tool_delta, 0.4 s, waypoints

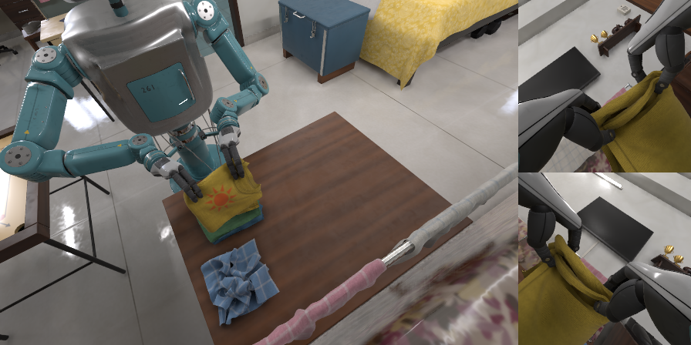R -228 519 314, 55 62 -55, 44 -78 -44, 4, tips 16 39 123, 22 57 125, 4 58 125. L -123 519 374, 23 62 -75, -18 78 60, 7, tips 16 -38 123, 21 -59 124, 4 -60 125. Base. Camera 1430, -10 81 58, 99 12 0

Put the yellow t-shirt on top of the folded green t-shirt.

R501500499500500500496t501514495i498489496m500495498 L499500499500500500496t500498499i500502500m500500499 B505487500
